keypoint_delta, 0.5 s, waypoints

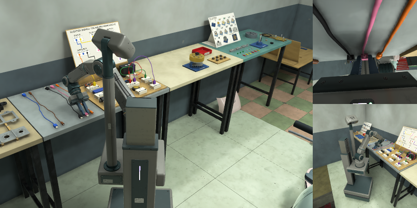R -382 941 1481, 49 64 -59, 76 0 65, 17. Base. Camera 1808, 2 50 86, 100 -4 0

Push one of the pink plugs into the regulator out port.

R552331469424568572398573551 B500500500
